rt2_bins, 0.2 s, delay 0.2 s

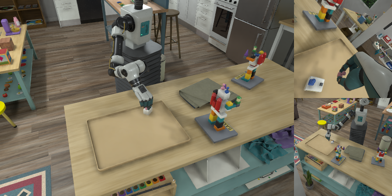R 600 -443 97, 4 0 -100, 100 1 4, 3, tips 16 33 124, 17 57 126, 6 45 63, -10 43 56, -22 42 51. Base. Camera 1238 -1013 833, -59 53 -62, 67 74 -1

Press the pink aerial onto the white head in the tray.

0 123 132 118 128 128 132 255 128 128 128 128 128 128 128 128 128 128 128 128 128 128 128 128 128 128
